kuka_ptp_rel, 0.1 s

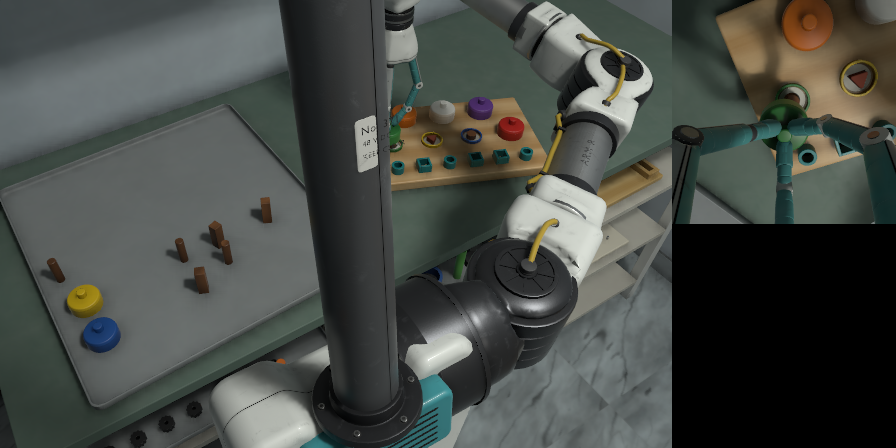R joints 103 63 -82 78 -91 101 -5, 604 -410 91, -1 0 -100, -94 -34 1, 8, tips 0 -9 199, 9 6 199, -10 6 200. Torso joints 218. Base. Camera -164 134 836, 59 -33 -74, -49 -87 0

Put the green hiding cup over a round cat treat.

PTP_REL {A1 -0.36, A2 0.06, A3 0.01, A4 0.07, A5 -0.08, A6 -0.33, A7 0.00}
GRIP(0.0)
